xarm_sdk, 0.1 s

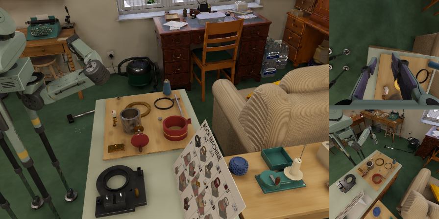R 486 306 203, 25 17 -95, 95 14 27, 38. Base. Camera 720 -1187 942, 11 80 -59, 98 -17 -5
arm.set_servo_cartesian([486.1, 305.5, 203.1, 164.1, -7.5, 100.4])
arm.set_gripper_position(272)
base.move(0.0, 0.0, 0.0)

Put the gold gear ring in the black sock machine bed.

arm.set_servo_cartesian([502.4, 292.0, 195.8, 162.6, -11.6, 91.6])
base.move(0.0, 0.1, 0.0)
